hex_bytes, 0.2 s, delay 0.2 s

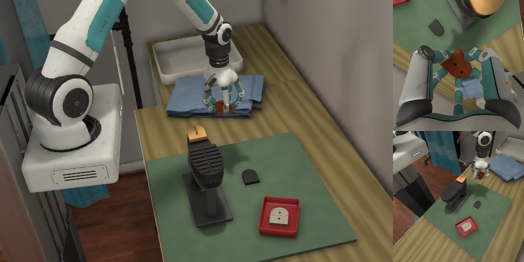R -6 934 1419, 0 100 1, -20 -1 98, 57, tips 0 -36 146, 30 -10 146, 22 29 146, -22 30 146, -31 -10 146. Base. Camera 1988, -6 59 81, 100 9 0

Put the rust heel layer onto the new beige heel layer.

9BA6B57A380C7FD7E4BB0800800800800800800800800800800800800800800800800800800
